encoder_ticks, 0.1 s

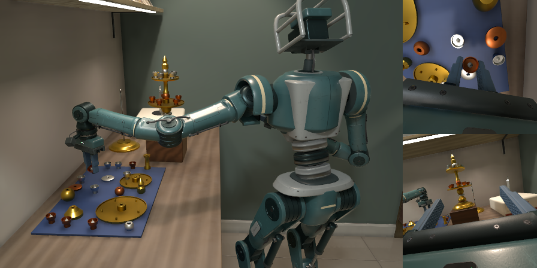R joints 2 24 -53 133 -16 -3 -148, 305 74 212, 46 80 38, 87 -50 1, 110. L joints -38 71 65 53 -116 101 71, 167 776 86, 2 -3 -100, 81 59 0, 27. Torso joints 401. Base. Camera -1004 775 577, 90 -32 -31, -33 -94 0
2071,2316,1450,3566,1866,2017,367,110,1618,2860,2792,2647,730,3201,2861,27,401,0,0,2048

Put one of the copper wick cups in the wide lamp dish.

2071,2316,1450,3566,1866,2016,367,110,1568,2832,2852,2697,673,3198,2767,21,401,0,0,2048
